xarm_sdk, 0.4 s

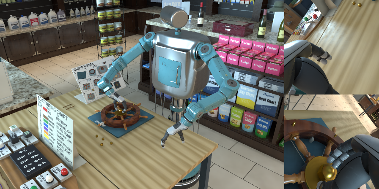R 453 -161 69, 0 1 -100, -33 95 1, 41, tips 15 19 124, 21 75 125, 4 75 125. L 539 381 120, 0 0 -100, -86 52 0, 96, tips 15 11 123, 21 -104 125, 4 -104 125. Base. Camera 1408 1043 991, -62 -63 -47, -71 71 -3
right.set_servo_cartesian([452.8, -161.0, 68.8, 179.4, 0.3, -160.9])
right.set_gripper_position(366)
right.move_thumb(15.2, 18.7, 124.1)
right.move_index(21.3, 75.0, 125.4)
right.move_middle(4.0, 74.9, 125.5)
left.set_servo_cartesian([539.4, 380.9, 119.8, -180.0, 0.0, -121.1])
left.set_gripper_position(850)
left.move_thumb(14.6, 10.7, 123.5)
left.move_index(20.9, -103.8, 124.7)
left.move_middle(4.2, -104.5, 125.5)
base.move(0.0, 0.0, 0.0)

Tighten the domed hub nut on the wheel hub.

right.set_servo_cartesian([452.2, -161.0, 70.0, 179.5, 0.1, -122.5])
right.set_gripper_position(365)
right.move_thumb(15.4, 18.0, 124.1)
right.move_index(21.3, 75.2, 124.7)
right.move_middle(4.1, 74.9, 125.5)
left.set_servo_cartesian([539.3, 381.0, 119.8, -179.9, 0.0, -121.1])
left.move_thumb(14.7, 10.8, 123.5)
left.move_index(20.8, -104.5, 124.9)
left.move_middle(4.3, -104.6, 125.5)
